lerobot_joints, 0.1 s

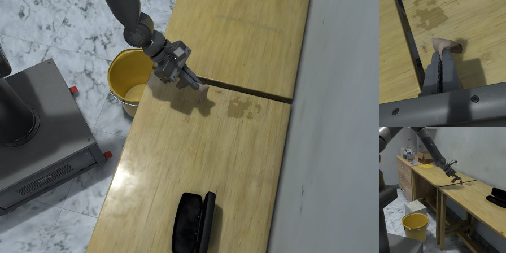R joints 8 51 -32 111 1 -19 -147, 577 -428 769, 42 -61 -67, -82 -58 0, 3. Camera 271 -885 1700, 22 34 -91, 86 -50 2
{"j1.pos": 8.2, "j2.pos": 50.6, "j3.pos": -32.4, "j4.pos": 111.3, "j5.pos": 0.8, "j6.pos": -19.3, "j7.pos": -146.7, "grip.pos": 3}

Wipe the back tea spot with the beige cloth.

{"j1.pos": 6.2, "j2.pos": 47.8, "j3.pos": -32.7, "j4.pos": 119.9, "j5.pos": 1.9, "j6.pos": -23.7, "j7.pos": -147.5, "grip.pos": 0}
